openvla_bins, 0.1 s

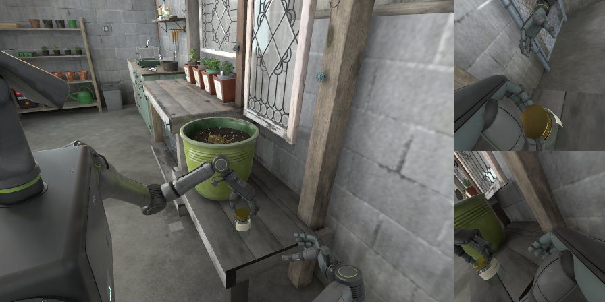R 244 355 922, -74 18 65, 57 -36 74, 104, tips 18 -5 148, 25 117 150, 5 117 149, -15 117 145, -32 113 127. L 70 273 1109, -1 90 43, -94 -17 31, 59, tips 18 -16 148, 29 -94 149, 8 -93 149, -12 -52 67, -26 -49 60. Camera 868, 1 -90 -44

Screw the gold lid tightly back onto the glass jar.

128 128 128 128 128 128 232 128 128 128 128 128 128 128 128 128 128 128 128 128 128 128 130 129 126 128 115 121 99 128 128 128 128 128 128 128 128 128 128 128 128 128 128 128
